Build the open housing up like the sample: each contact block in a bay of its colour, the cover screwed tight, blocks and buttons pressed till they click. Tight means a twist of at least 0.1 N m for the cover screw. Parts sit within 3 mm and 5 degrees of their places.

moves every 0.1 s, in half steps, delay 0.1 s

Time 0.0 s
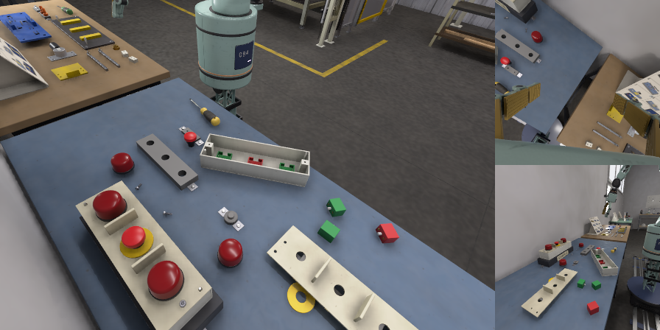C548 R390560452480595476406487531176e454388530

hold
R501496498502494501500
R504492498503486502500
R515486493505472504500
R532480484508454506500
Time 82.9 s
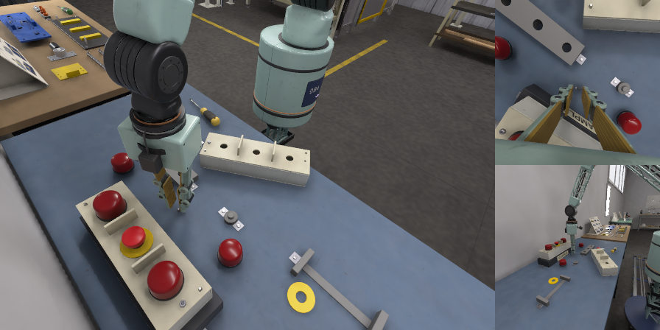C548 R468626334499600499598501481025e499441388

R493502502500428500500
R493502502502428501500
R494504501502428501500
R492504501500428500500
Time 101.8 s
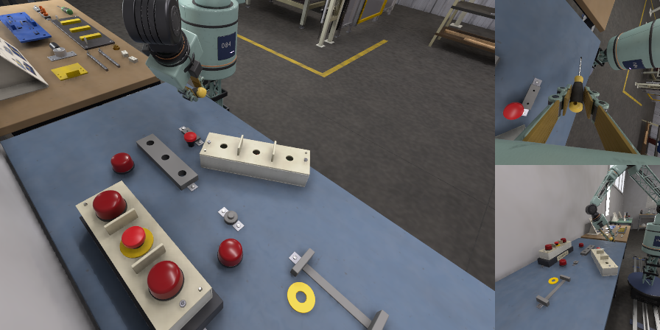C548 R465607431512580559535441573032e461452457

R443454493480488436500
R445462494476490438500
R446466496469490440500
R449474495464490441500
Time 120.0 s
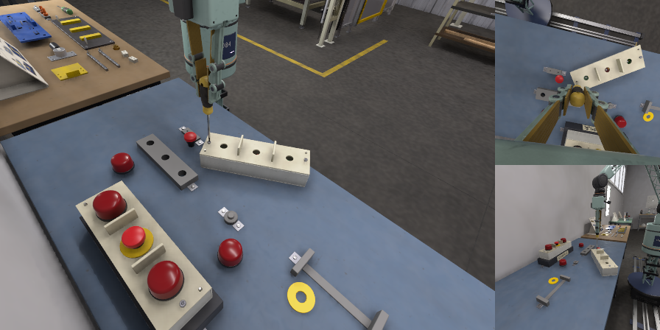C548 R483580386500600500586500449031e474424480

R498500503500420500500
R496500502498420499500
R497498500498420499500
R497498500500422500500
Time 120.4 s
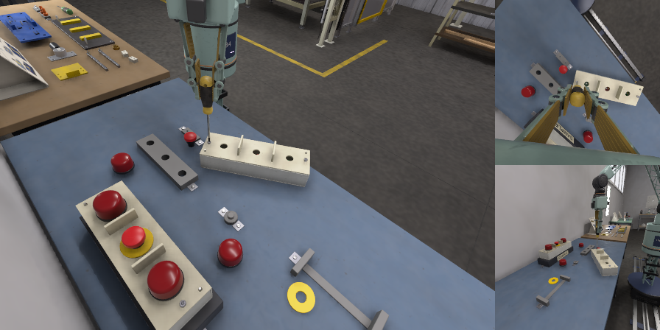C548 R482580387501600500600499508031e474424481

R497500500500422500500
R496500499500420500500
R496500499500420500500
R497498498499420502500
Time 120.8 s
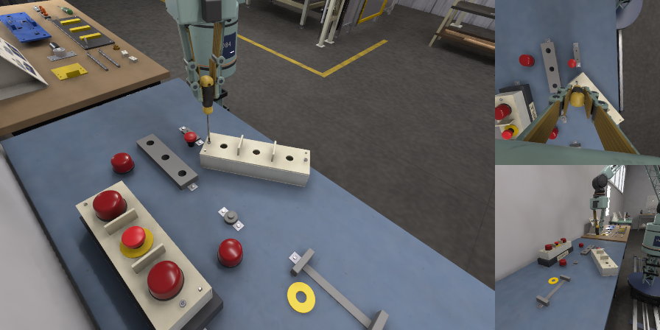C548 R482580387501600500582499557031e474424480

R497500498499420502500
R498500499500422500500
R500500497500422500500
R498500496500420500500
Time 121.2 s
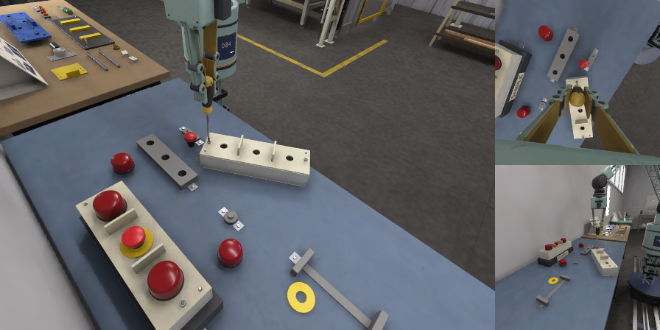C548 R481580386500600500527500596031e474424480

R500500497500420500500
R500504497500420500500
R498506499498436499500
R498510499498468499500
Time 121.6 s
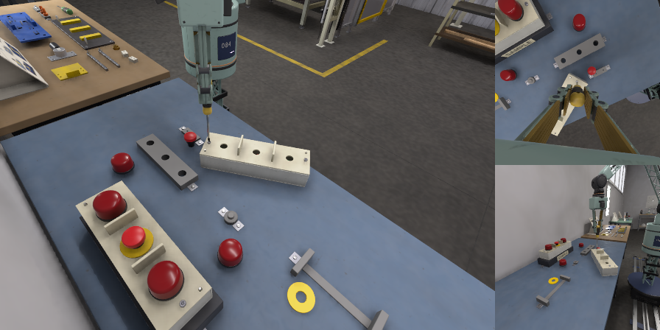C548 R481581386500600500470500596031e473425479

R499508502
R500506500
hold
hold
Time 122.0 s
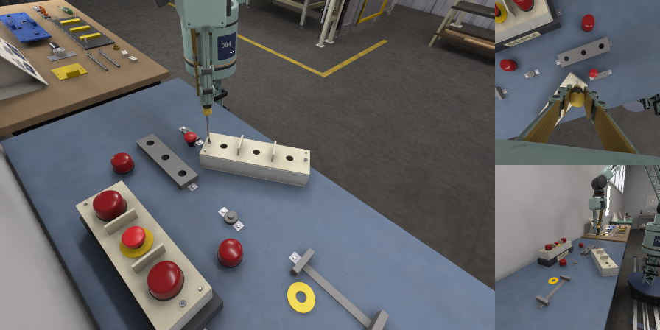C548 R481581386501600500467500594031e473425479

R500506503500536500500
R500506503500570500500
R500506503502580501500
R502506501502580501500
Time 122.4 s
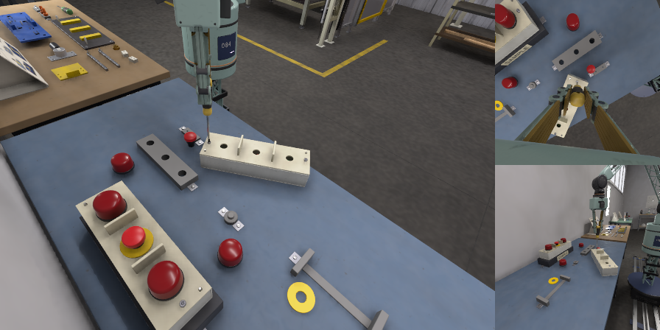C548 R481581386500600500507500600031e473425480

R502506504500582500500
R502506504500582500500
R502506501501582498500
R502506501503582500500
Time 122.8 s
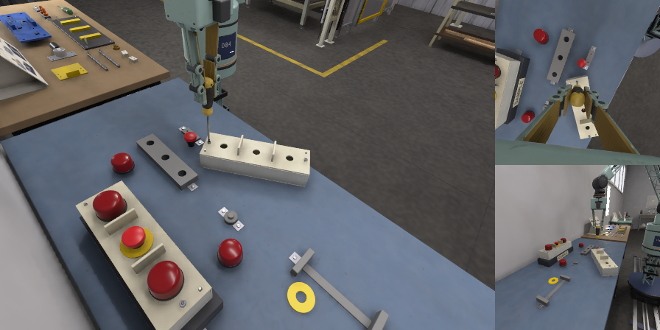C548 R482581387500600499557500582031e474424480

R503506502500582500500
R503506502500582500500
R503506502502582501500
R503506500503582500500
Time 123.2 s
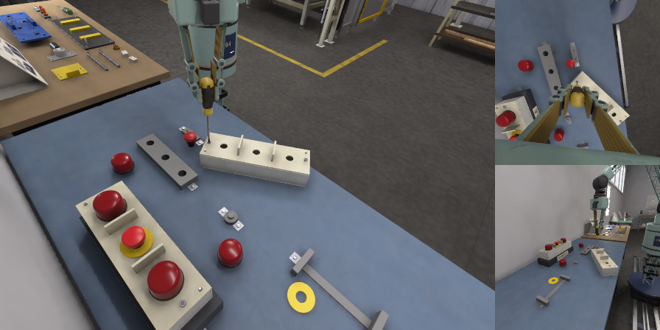C548 R482581387500600499594500535031e474424480

R503506502500582500500
R503506500500580500500
R503506500501582498500
R504506498503582500500
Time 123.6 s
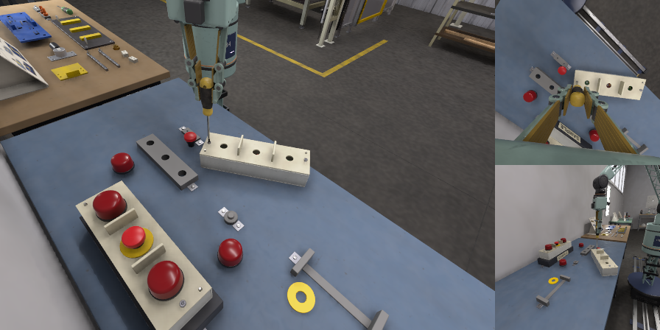C548 R483581386500600500594500467031e474425480

R503506500500582500500
R503506500500582500500
R501506498501582498500
R502506497501582498500
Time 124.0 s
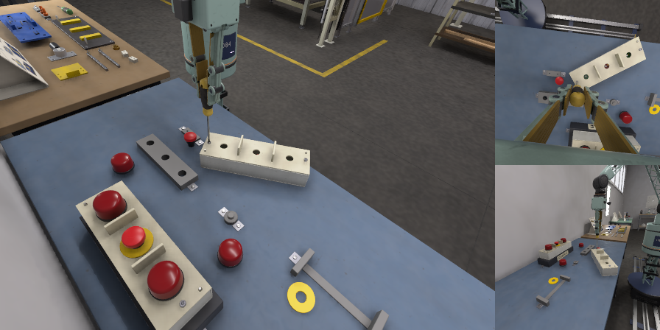C548 R483581386500600500558500419031e475425480

R501506498501582498500
R501506498500580500500
R500506497501580498500
R500506497501582498500
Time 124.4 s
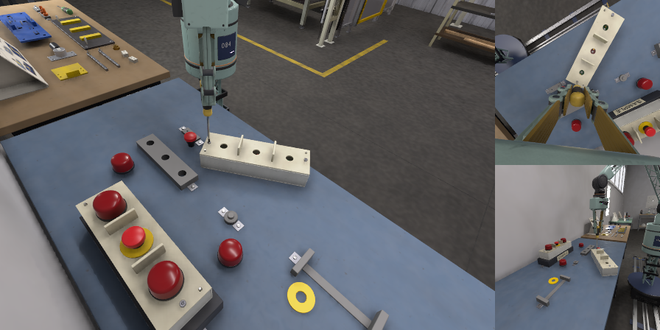C548 R483581385500600500502500400031e475426479

R498506499501582498500
R500506500500582500500
R500506500500582500500
R498506499500582500500
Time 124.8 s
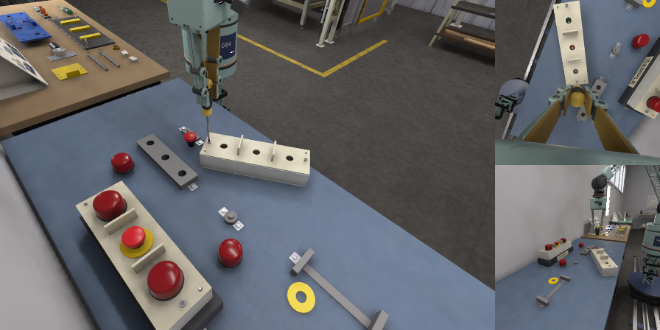C548 R483582385499600500444500417031e475426479

R497506498501582498500
R497506500500582497500
R497504500500572500500
R500498500500542500500
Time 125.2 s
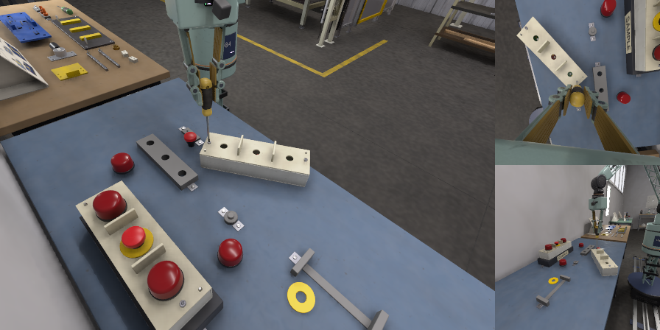C548 R482582385500600500407500462031e474426479

R501492498500504500500
R502492501500462500500
R503494502498432499500
R504500501500420500500
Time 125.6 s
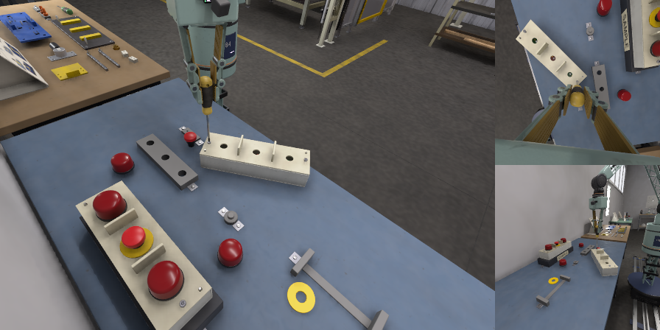C548 R483580385500600500418500442031e474425479

R503500502500420500500
R503500502500422500500
R500498503500420500500
R500498503500420500500
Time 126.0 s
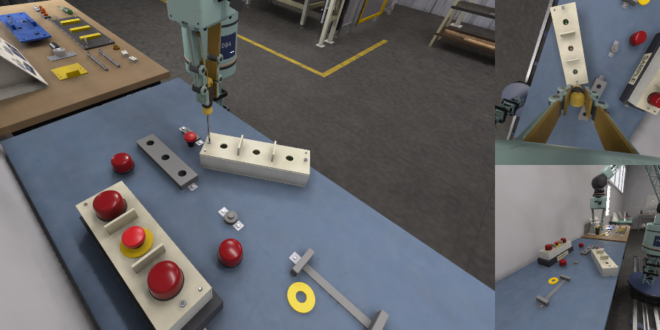C548 R483580385500600500459500409031e475425479

R500500503500422500500
R502500504500422500500
R500500503500420500500
R500500503500420500500
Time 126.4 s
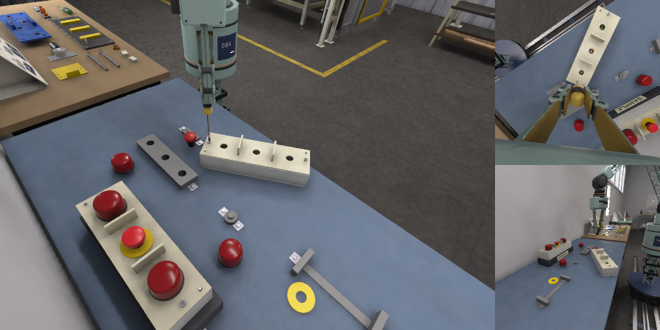C548 R483580386500600500519500402031e475425480

R499500502500420500500
R499498502500420500500
R499498502500422500500
R498500503500422500500
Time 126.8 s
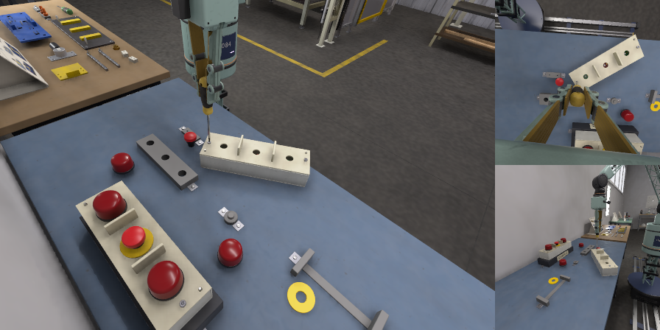C548 R483580386501600500577500436031e474424480

R498500503500420500500
R498500503500420500500
R497498500500420500500
R497500500500420500500
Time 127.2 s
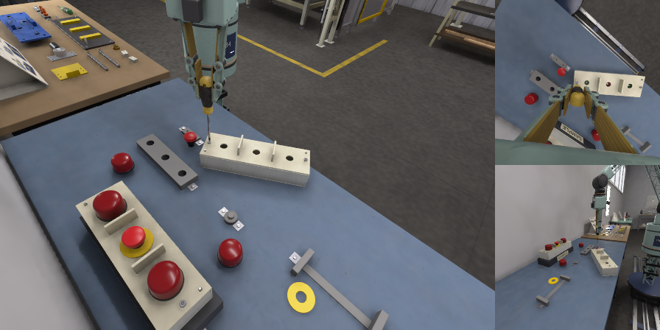C548 R483580387501600500600499492031e474424480

R497500500500422500500
R497500500499422502500
R496498499499420502500
R498498499500420500500
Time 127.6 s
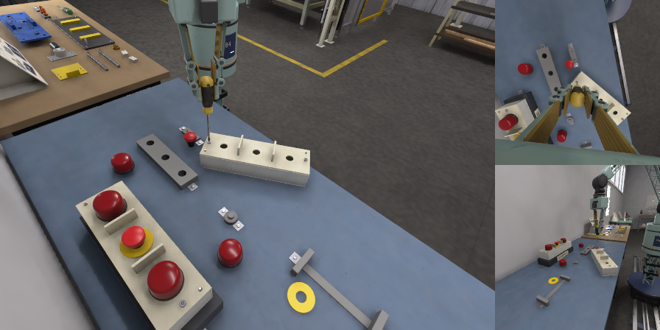C548 R482580387500600500586500551031e474424480

R497500498500420500500
R497500498500422500500
R497500498500420500500
R498500499500420500500
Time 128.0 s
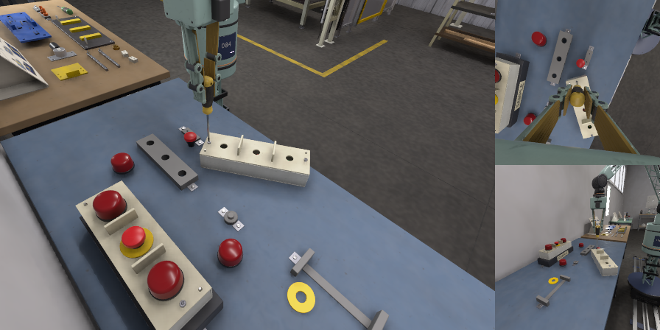C548 R481580386500600500541500591031e474424480

R500500497500420500500
R500500497498422499500
R500502497498422499500
R498506499500436500500
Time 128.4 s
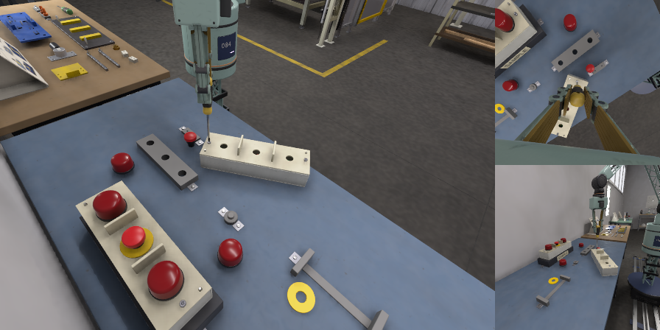C548 R481581386501600500482500598031e473425480

R498510499500466500500
R500510500
R500506500
hold
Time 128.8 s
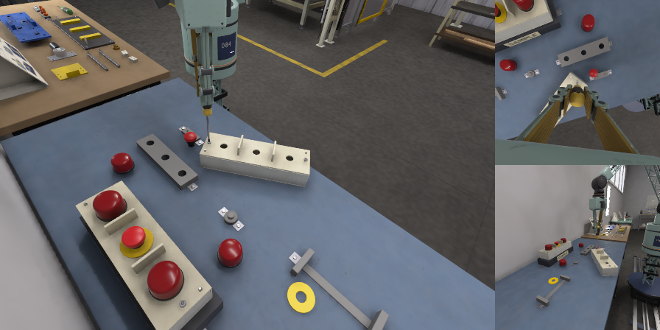C548 R481582386501600500467501594031e473425479

hold
hold
R500506503500536500500
R500506503500570500500
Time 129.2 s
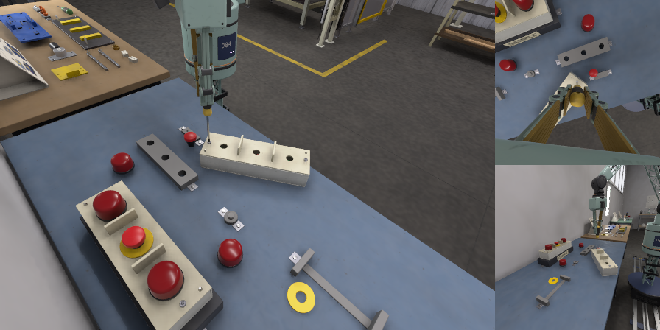C548 R481582386500600500470500595031e473425479

R500506503500582500500
R500506503500582500500
R500506503500580500500
R502506504500582500500
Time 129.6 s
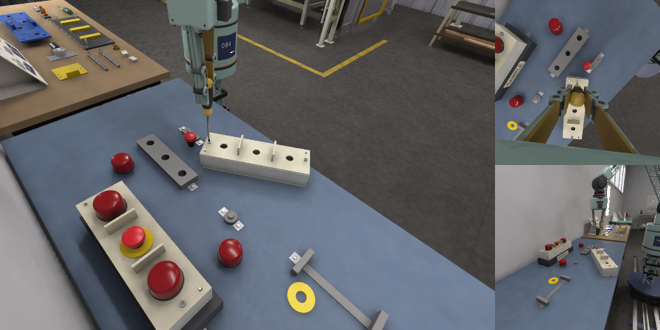C548 R481582386500600500536500593031e473425480

R503506502500582500500
R503506502503582500500
R502506501503582500500
R503506502500582500500
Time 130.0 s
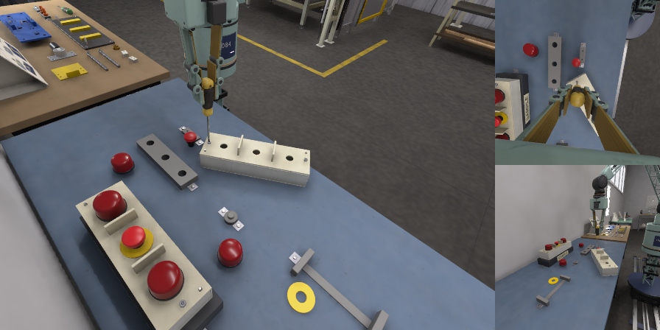C548 R482582386500600500583500555031e474425480

R503506502500582500500
R503506502501582498500
R503506500501582498500
R504506501501582498500
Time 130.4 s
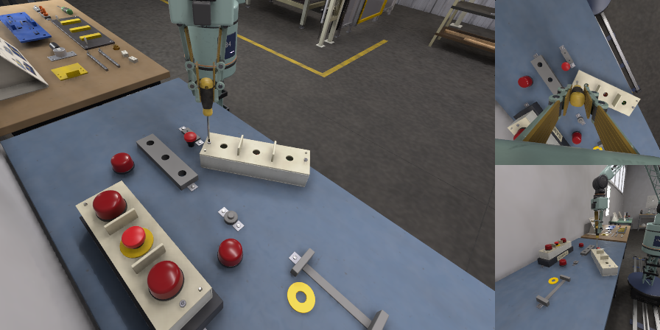C548 R482582387500600499600500505031e474424480

R504506501502582501500
R503506500503580500500
R503506500501582498500
R501506498501582498500
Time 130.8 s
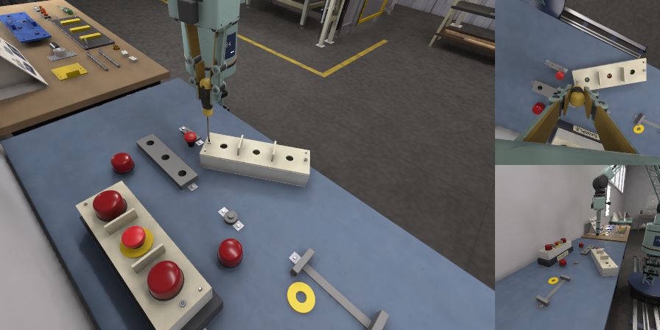C548 R483582386500600500585500447031e475425480

R503506500501582498500
R501506498501582498500
R501506498501582498500
R501506498501582498500
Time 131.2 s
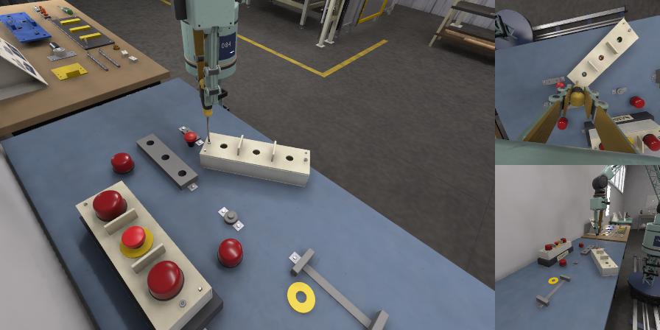C548 R483582386500600499538499408031e475425480

R501506498501582498500
R501506498500582500500
R500506497501582498500
R498506499501582498500
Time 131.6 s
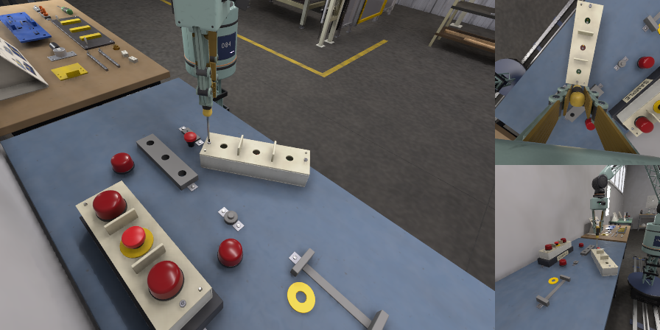C548 R483582385500600500471500404031e475426479

R498506499500582497500
R500506500500582500500
R500506500500582500500
R498506499501582498500
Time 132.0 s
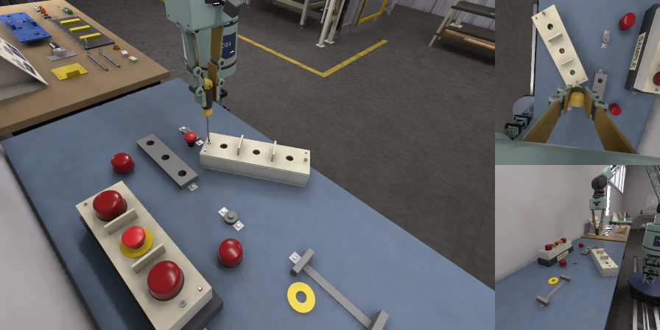C548 R483582385499600500421500439031e475426479

R497504500500570497500
R498498499501540498500
R502492501500504500500
R503492502500462500500
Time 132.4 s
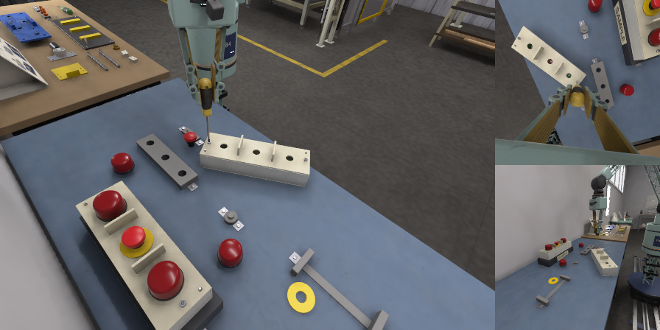C548 R482581384500600500407500464031e474426479

R503496502500432500500
R503500500500422500500
R502500501500422500500
R503498502500422500500
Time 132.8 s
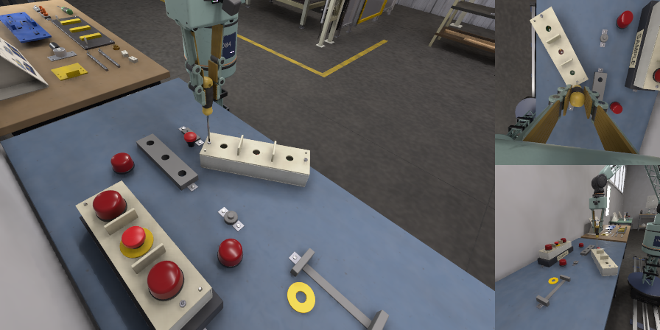C548 R483581385500600500440500420031e474425479

R503500502500420500500
R502500504500420500500
R500500503500420500500
R500498503500420500500
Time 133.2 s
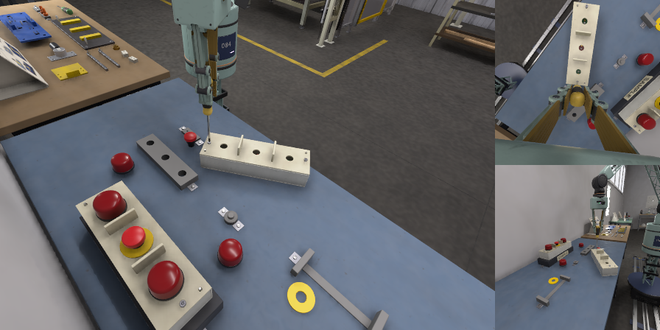C548 R483581385500600500497500400031e475425480

R500500503500422500500
R499500504500422500500
R498500503500420500500
R499498502500420500500
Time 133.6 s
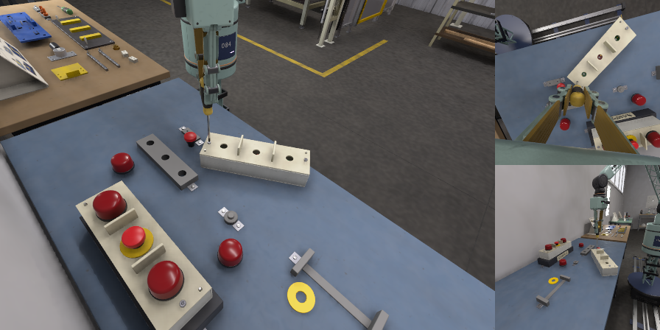C548 R483581386500600500554500416031e475424480

R499498502500420500500
R498498503500422500500
R498500503500422500500
R497500500500420500500
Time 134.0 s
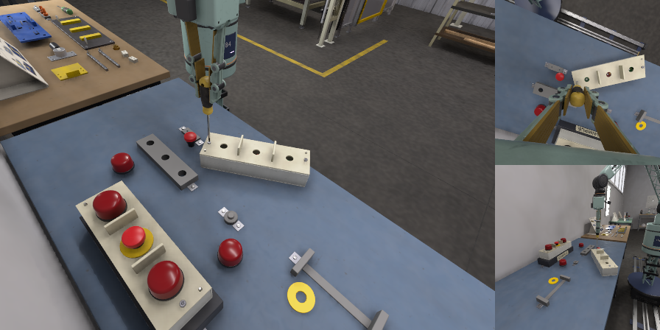C548 R483581387501600500593499462031e474424480

R497500500500420500500
R497500500500422500500
R497500500500420500500
R497498500500420500500
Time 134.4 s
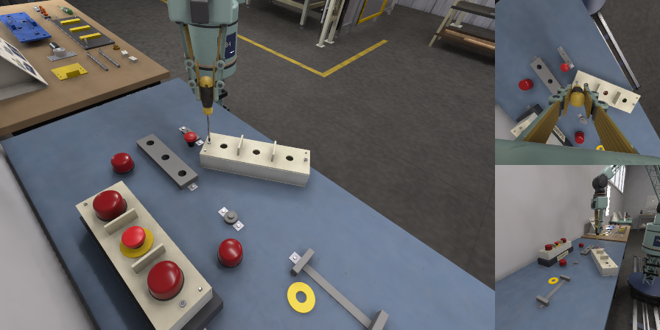C548 R482581387501600500597499523031e474424480

R496498499499420502500
R497500498499422502500
R498500499500422500500
R498500499500420500500
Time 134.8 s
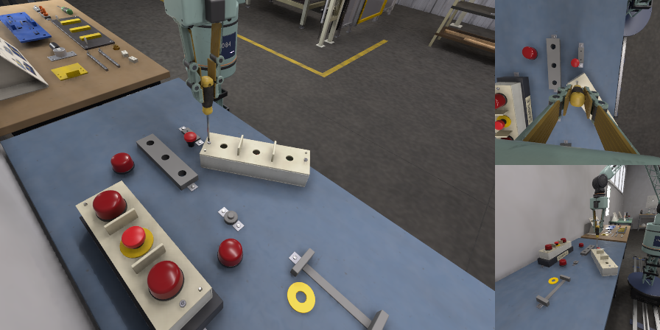C548 R482581387500600500567500574031e474424480

R497498498500420500500
R498500496500422500500
R500502497500420500500
R500502497500420500500
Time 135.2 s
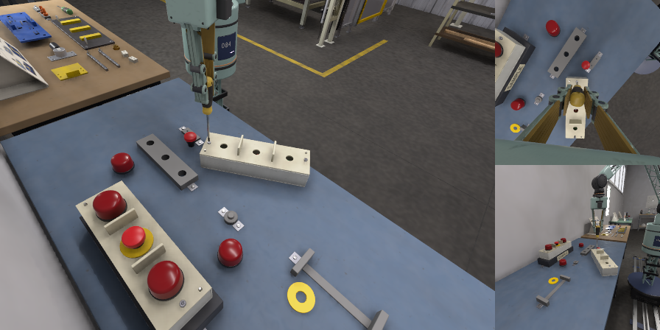C548 R481581386500600500520500598031e474425480

R500502497498420499500
R500506497498436499500
R500510500500468500500
R500508500
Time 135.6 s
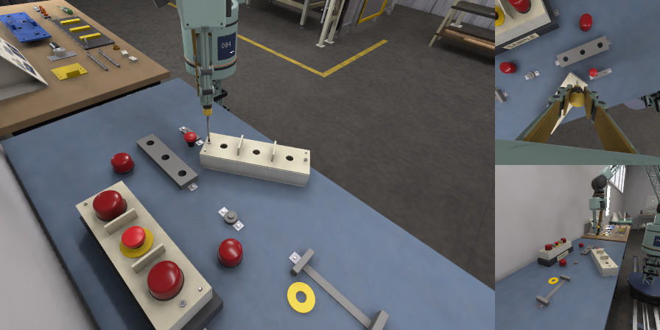C548 R481582386500600500468500595031e473425479

R499506502
hold
hold
R500506500
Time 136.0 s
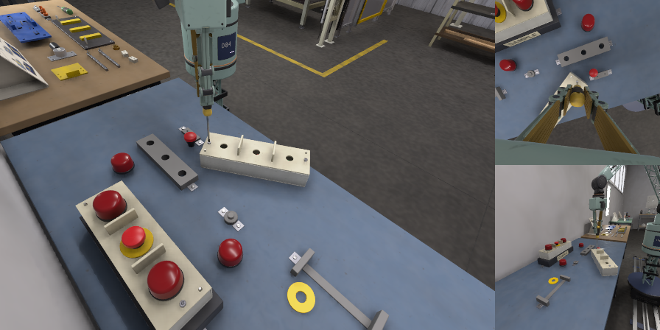C548 R481582386501600500467500594031e473425479

R500506500500516500500
R500506503500548500500
R500506503500574500500
R500506503500580500500
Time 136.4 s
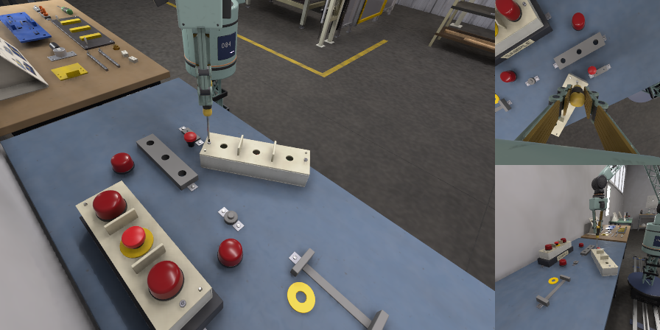C548 R481582386500600499498501600031e473425479

R500506503500582500500
R500506503500582500500
R502506501502582501500
R502506501503582500500
